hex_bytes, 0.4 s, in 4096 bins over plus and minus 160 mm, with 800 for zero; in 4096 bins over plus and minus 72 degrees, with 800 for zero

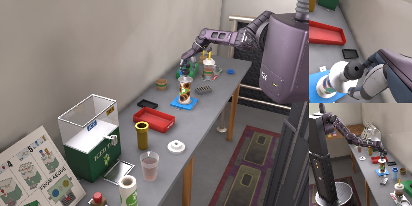R 165 647 1423, 0 100 0, -99 0 -12, 29, tips 13 12 104, 11 69 105, 5 37 62, -8 34 55, -18 32 50. Base. Camera 845, -1 51 86, 100 2 0

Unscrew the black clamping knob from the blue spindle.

843878832800800800A6180080080080F7ED800800800800800800800800800800802806801
